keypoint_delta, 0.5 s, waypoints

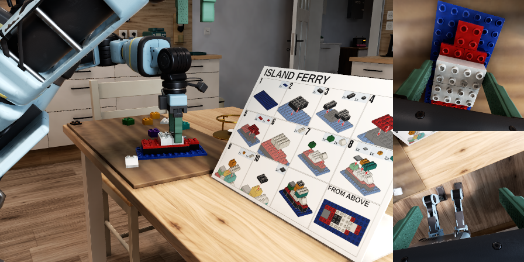R -5 -29 665, 0 100 0, 35 0 -94, 110. L -59 278 1046, 0 100 0, 23 0 -97, 72. Base. Camera 341, 0 25 97, 100 0 0

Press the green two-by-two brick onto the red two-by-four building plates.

R500500501 L499485502501500495497500503
